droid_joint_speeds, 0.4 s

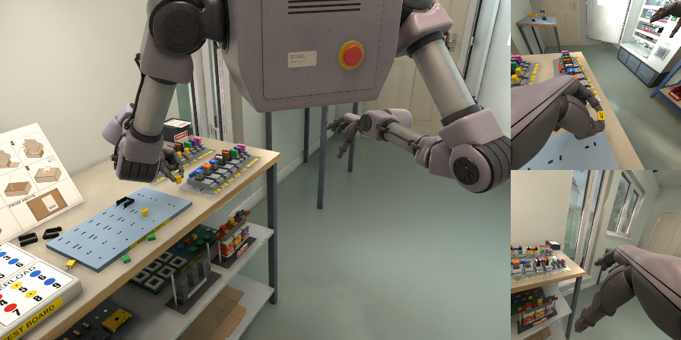R joints -46 11 139 17 -26 17, 317 -239 211, 45 38 -81, 89 -17 42, 96, tips 15 -12 123, 26 105 124, 5 106 125, -16 106 122, -40 102 103. L joints 15 20 83 66 -98 -29, 425 255 113, -52 -34 -79, -65 75 11, 5, tips 14 -32 124, 22 -60 126, 5 -45 63, -12 -43 56, -28 -40 51. Torso joints 641. Base. Camera -691 272 655, 87 -22 -44, -26 -97 -3

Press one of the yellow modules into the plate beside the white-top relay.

[0.00, 0.01, 0.00, -0.01, 0.01, 0.02, 0.00, 0.000, 0.000, 0.000, 0.000, 0.000, 0.000, 0.000, 0.000, 0.000, 0.000, 0.000, 0.000, 0.000, 0.000, 0.000, 0.00, 0.00, 0.00, 0.00, 0.00, 0.00, 1.00, 0.000, 0.000, 0.000, 0.000, 0.000, 0.000, 0.000, 0.000, 0.000, 0.000, 0.000, 0.000, 0.000, 0.000, 0.000, 0.000, 0.008, 0.093, 0.469]
